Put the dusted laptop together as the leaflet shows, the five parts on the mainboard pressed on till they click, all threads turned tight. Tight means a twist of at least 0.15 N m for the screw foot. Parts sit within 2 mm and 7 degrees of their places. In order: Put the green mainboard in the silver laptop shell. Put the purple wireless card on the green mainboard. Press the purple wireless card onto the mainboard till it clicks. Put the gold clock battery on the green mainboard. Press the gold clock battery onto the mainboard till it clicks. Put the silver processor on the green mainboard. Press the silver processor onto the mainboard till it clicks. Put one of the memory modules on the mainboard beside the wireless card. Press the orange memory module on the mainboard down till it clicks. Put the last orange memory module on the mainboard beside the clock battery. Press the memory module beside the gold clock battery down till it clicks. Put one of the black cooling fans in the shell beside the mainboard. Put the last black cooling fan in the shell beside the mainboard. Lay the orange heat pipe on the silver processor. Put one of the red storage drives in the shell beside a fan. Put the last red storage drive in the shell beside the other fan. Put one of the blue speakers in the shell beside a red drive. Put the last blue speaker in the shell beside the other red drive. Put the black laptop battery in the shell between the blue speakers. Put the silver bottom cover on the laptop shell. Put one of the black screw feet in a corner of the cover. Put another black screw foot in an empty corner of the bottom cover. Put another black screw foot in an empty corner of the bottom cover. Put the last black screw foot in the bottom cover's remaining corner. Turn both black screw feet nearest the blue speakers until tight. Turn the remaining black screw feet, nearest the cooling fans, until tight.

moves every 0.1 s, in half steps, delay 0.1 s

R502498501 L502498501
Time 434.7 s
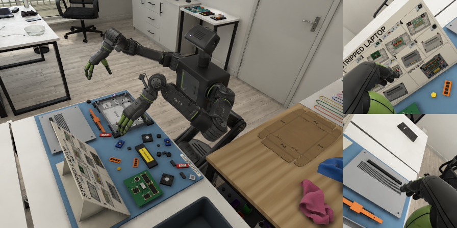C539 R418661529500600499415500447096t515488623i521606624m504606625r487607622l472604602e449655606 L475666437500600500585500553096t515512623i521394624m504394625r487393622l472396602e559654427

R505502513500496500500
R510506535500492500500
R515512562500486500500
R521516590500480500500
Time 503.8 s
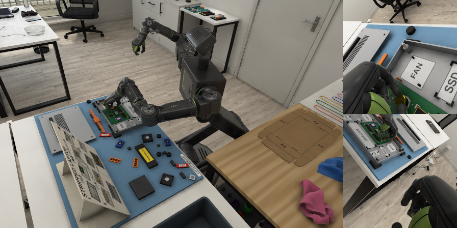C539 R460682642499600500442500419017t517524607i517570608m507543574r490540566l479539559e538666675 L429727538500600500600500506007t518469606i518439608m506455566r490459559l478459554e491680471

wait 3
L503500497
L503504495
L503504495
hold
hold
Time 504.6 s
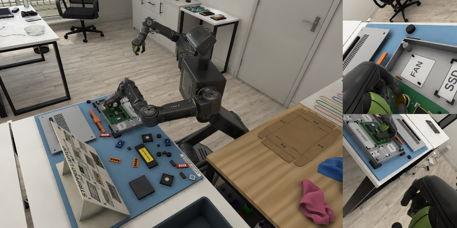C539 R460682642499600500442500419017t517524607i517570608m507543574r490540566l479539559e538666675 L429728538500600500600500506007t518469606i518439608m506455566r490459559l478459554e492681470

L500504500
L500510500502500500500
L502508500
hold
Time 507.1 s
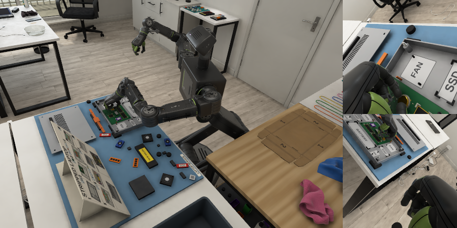C539 R460682642499600500442500419017t517524607i517570608m507543574r490540566l479539559e538666675 L429728538500600501600500506002t518467606i519442608m506457574r490460566l479461560e492681470

Lt500496500i501505500
Li501505500
Lt500497500
Lt500497500
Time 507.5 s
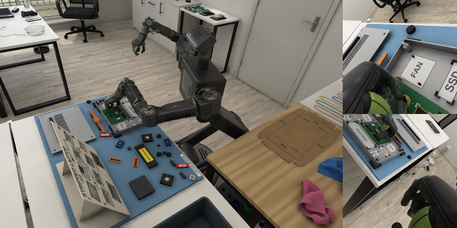C539 R460682642499600500442500419017t517524607i517570608m507543574r490540566l479539559e538666675 L429728538500600501600500506000t518463606i519448608m506457574r490460566l479461560e492681470

L502506500t500496500
L504514501500502500500t500495499
L504518501t500499499i500502499
L504526499t501494496i501507496m500500498r500499498l500500498
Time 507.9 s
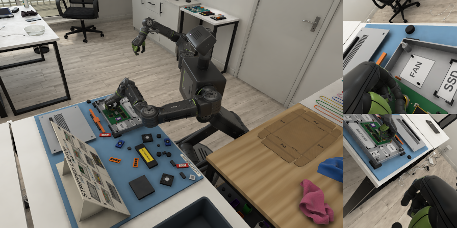C539 R460682642499600500442499419017t517524607i517570608m507543574r490540566l479539559e538666675 L429728538499600501600501505000t517460606i520448608m506456574r490460566l479461560e492682470

L504534499t502489493i502512492m500500497r500500497
L504538499t502486492i503514491m500500497l501500497
L506538499m500500497r500500497
Lm500500497r500500497l501499497
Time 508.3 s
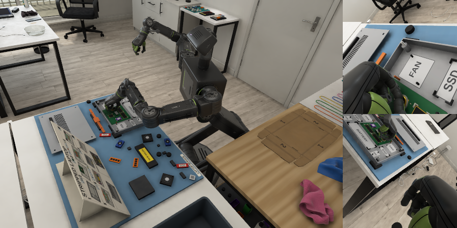C539 R461681642499600500442499419017t517524607i517570608m507543574r490540566l479539559e538666675 L429729538498600501600502505000t517460604i520449605m506456571r491460563l479461557e492683470

Lm500500497
Lm500500497r500500497l500500498
Lm500500497l500500498
Lm500500497r500500497l500500498
L506534499i503513493
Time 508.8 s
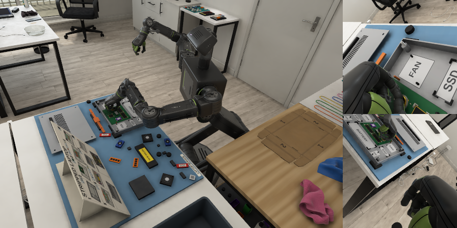C539 R461681642499600500442499419017t517524607i517570608m507543574r490540566l479539559e538666675 L429729538498600501600502505000t517460604i520449605m507456567r491460560l479460554e492683470

L506514499t502493497i501505497m500500501r499500500l500500501
L506486499t501506502i499491501m500500505r499500504l501501502e496482501
L505450497t499515502i497481502r500501504l500501505
L510420489500504500500t499516502i497481502m500500503r500499507
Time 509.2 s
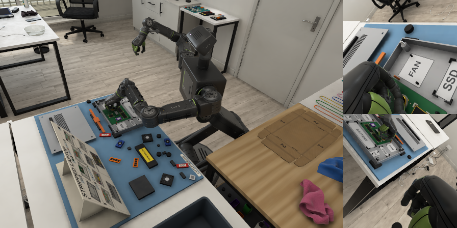C539 R460682642499600500442500419017t517524607i517570608m507543574r490540566l479539559e538667675 L429729538500600501600500505000t518460604i519448606m507456567r490460559l479460554e492681471

L538426462500516500500t499513501m500500502r500499504l500500503
L567450435500530500500m499500504r500499503l500500502
L585476414500538500500e555494376
L593492406500542500500m500500503e573498372
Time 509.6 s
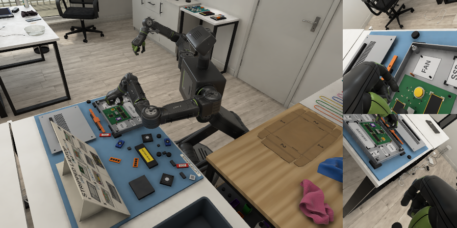C539 R460682642499600500442499419017t517524607i517570608m507543574r490540566l479539559e538667675 L436715531500600500600500493019t517476606i517429608m506456571r490460565l479461558e495676459

L597498403500544500500
L599498403500544498500
L599500403500544498500
L599500403500544498500
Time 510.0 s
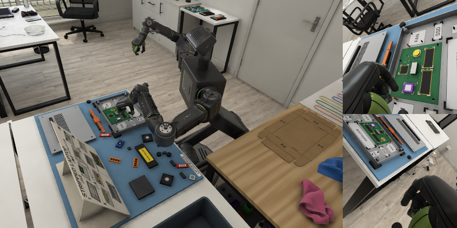C539 R460682642499600500442499419017t517524607i517570608m507543574r490540566l479539559e538667675 L456713510499600500593501463019t517477607i517429608m506456574r490460566l478461559e513676432

L599500403500544498500
L599500403501544498500
L599500403501544498500
L599500403500544500500
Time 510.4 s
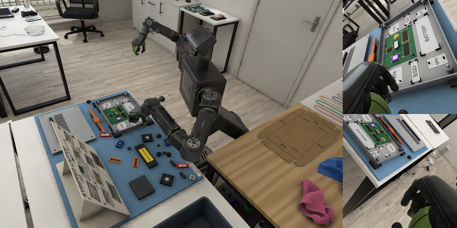C539 R460682642499600500442499419017t517524607i517570608m507543574r490540566l479539559e538667675 L477714489500600500576500435020t517477607i517429608m506456574r490460566l478461559e542675414

L596500402500544500500
L596500402501546498500
L596500402501546498500
L596500402500544498500
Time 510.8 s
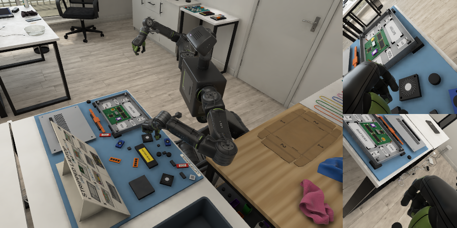C539 R461681642499600500442499419017t517524607i517570608m507543574r490540566l479539559e538667675 L498714469499600500551500414020t517477607i517429608m506456574r490460566l478461559e573671410

L596500402500544498500
L594500402501544498500
L596500402501544498500e563486522
L596500402500544498500
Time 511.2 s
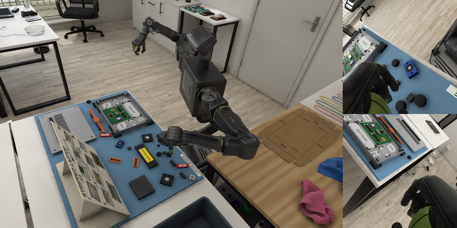C539 R461681642499600500442499419017t517524607i517570608m507543574r490540566l479539559e538667675 L518714448499600500521501402020t517477607i517429608m506456574r490460566l478461559e594664414

L594502402500544498500
L591510407500542498500
L572536423500534498500
L551562447499524496500
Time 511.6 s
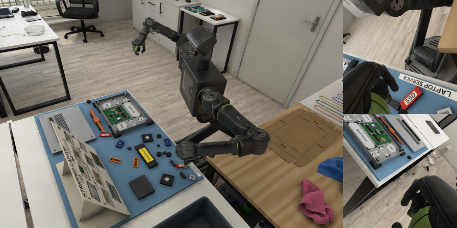C539 R461681642499600500442499419017t517524607i517570608m507543574r490540566l479539559e538667675 L538714427499600501489501401020t517477607i517429608m506456574r490460566l478461559e604662419

L528566469499514496500
L509554488
L501530498
hold
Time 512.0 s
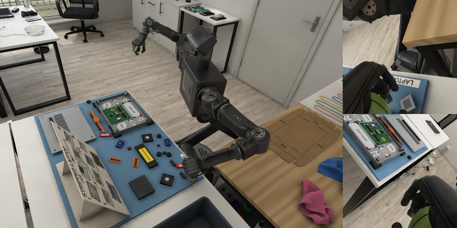C539 R461681642499600500442499419017t517524607i517570608m507543574r490540566l479539559e538666675 L546727420500600501478501403020t517477607i517429608m506456574r490460566l478461559e604661419

hold
hold
hold
hold
L496500499
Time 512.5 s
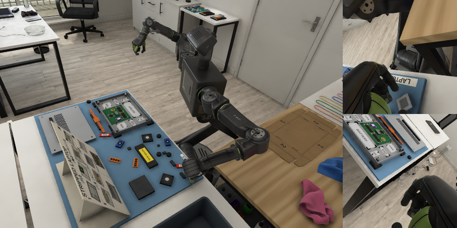C539 R461681642499600500442499419017t517524607i517570608m507543574r490540566l479539559e538666675 L546728420500600501478501402020t517477607i517429608m506456574r490460566l478461559e604661419

L494500499
hold
hold
hold
L500510500500504500500
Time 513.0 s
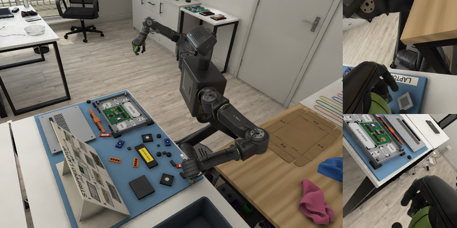C539 R461681642499600500442499419017t517524607i517570608m507543574r490540566l479539559e538666675 L545728420500600501478501402020t517477607i517429608m506456574r490460566l478461559e603661418

L500522502500508502500
L498524500
L498520500498502500500
L500512498
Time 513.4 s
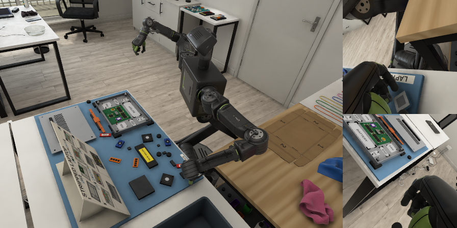C539 R461681642499600500442499419017t517524607i517570608m507543574r490540566l479539559e538666675 L545732420499600501475501403020t517477607i517429608m506456574r490460566l478461559e602662418

hold
hold
hold
Lt501495500i501504501
hold
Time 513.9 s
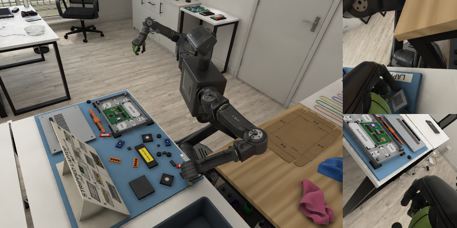C539 R461681642499600500442499419017t517524607i517570608m507543574r490540566l479539559e538666675 L545733420499600500474500403019t517477607i517429607m506456574r490460566l478461559e602662418

Li500505501
L500502498500500500500i500505500
Lt500499500i501505500
Lt499503500i500505500
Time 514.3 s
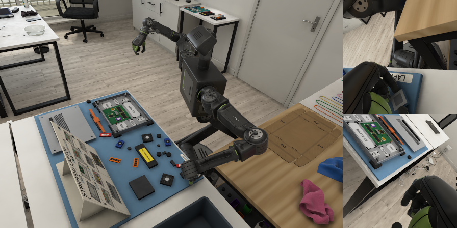C539 R461681642499600500442499419017t517524607i517570608m507543574r490540566l479539559e538666675 L546733420499600500474500403013t518473607i517433608m506456574r490460566l478461559e602662418

L497502497t499501499i500501499
Lt500498498i500503498m500500497r500500497l501499498
L497496497i500502499
L500488498t501496499m500500497r500500497l501500497
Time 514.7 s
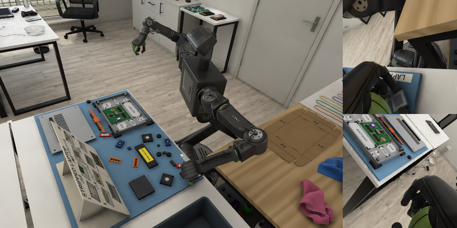C539 R461681642499600500442499419017t517524607i517570608m507543574r490540566l479539559e538667675 L545733420499600500474500403012t517473606i518435607m507456573r490460564l479461558e602662418

L498474500i500503500m500500497r500500497l500500498
L498462500i500504499m500500497r500500497l500500498
L498454500m500500497r500500497l500500498e512502506
L498450500t500497499i501505498m500500497r500500497l500499498e509506504
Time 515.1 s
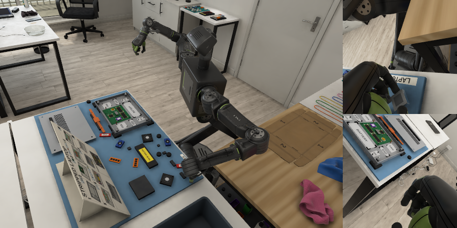C539 R461681642499600500442499419017t517524607i517570608m507543574r490540566l479539559e538667675 L545726420499600500474500403011t518472606i517435608m507456569r490460561l479460555e604661419

L491448506
L479446515500496500500m500500497r499499498l500499498
L457456535502490500500
L428474560502486500500
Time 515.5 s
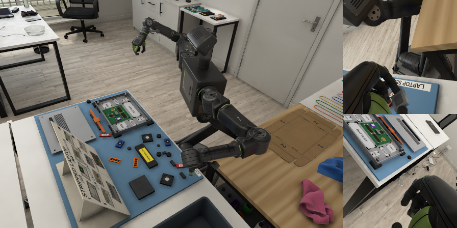C539 R461681642499600500442499419017t517524607i517570608m507543574r490540566l479539559e538666675 L542716422499600500476500403011t518472606i518435608m507456566r490459558l478459553e604662419

L406488580500482498500m500499499r500498499
L397496588500480498500
L395500588500478500500
L395502588500478502500
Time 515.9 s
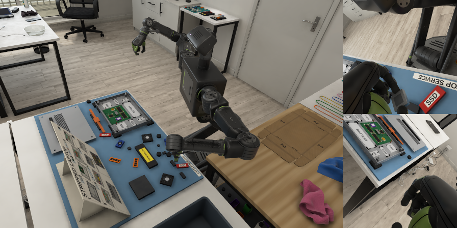C539 R461681642499600500442500419017t517524607i517570608m507543574r490540566l479539559e538666675 L523713440500600500489500401012t518472606i518435608m507455564r490458557l478459552e592665414

L397500588500478502500
L396500590502478501500
L395500588502478501500
L395502588500478502500e388516504
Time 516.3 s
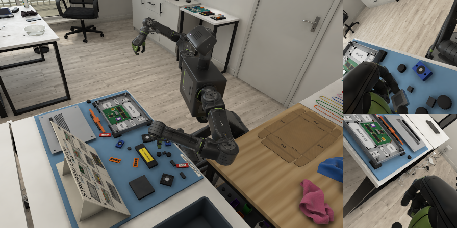C539 R461681642499600500442500419017t517524607i517570608m507543574r490540566l479539559e538666675 L501713460500600500506500400012t518472606i518435608m507455564r490458557l478459552e571671410

L393502589500478502500e382514515
L395500588500478502500e381512526
L395500588500478502500e386506533
L395500588500478502500
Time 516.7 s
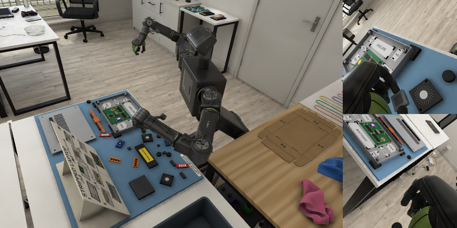C539 R460682642499600500442500419017t517524607i517570608m507543574r490540566l479539559e538666675 L479713479501600500521500402012t518472606i518435608m507455564r490458557l478459552e546674413

L395500588500478502500
L395500588500478502500
L395500586499478502500
L397500586499478502500e407488577
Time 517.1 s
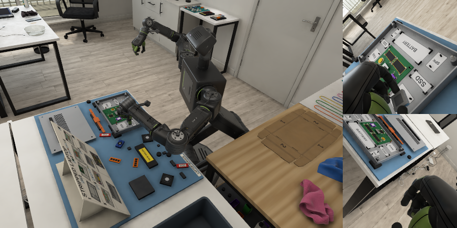C539 R460682642499600500442500419017t517524607i517570608m507543574r490540566l479539559e538667675 L457713499501600500537500407012t518472606i518435608m507455564r490458557l478459552e522675424

L397504586501478504500e415486584
L399504585501478504500
L414520571499482502500
L438544551499488502500
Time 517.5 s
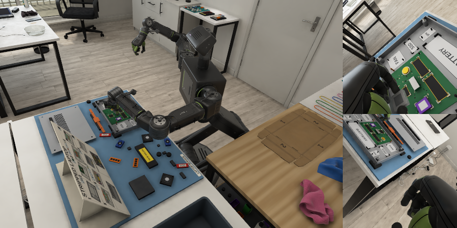C539 R460682642499600500442500419017t517524607i517570608m507543574r490540566l479539559e538666675 L436714518501600501551500414012t518472606i518435608m507455564r490458557l478459552e503673443

L463558527500492502500
L481556508
L494540499
L500518498499500502500
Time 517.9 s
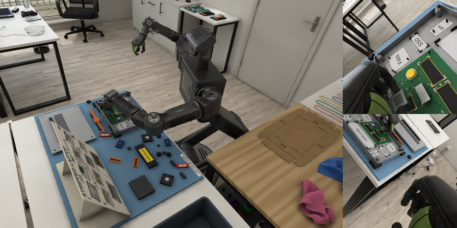C539 R460682642499600500442500419017t517524607i517570608m507543574r490540566l479539559e538666675 L429725524501600501555500416012t518472606i518435608m507455564r490458557l478459552e498678453

hold
hold
hold
hold
L503498497
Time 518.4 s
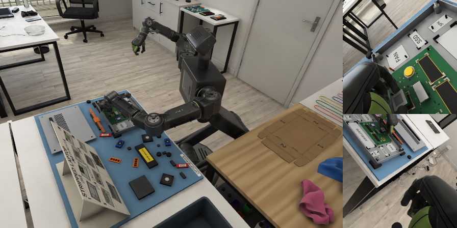C539 R460682642499600500442500419017t517524607i517570608m507543574r490540566l479539559e538666675 L429727524500600500555500416012t518472606i518435608m507455564r490458557l478459552e498679453

L505496497
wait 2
L502498500
hold
L502502500
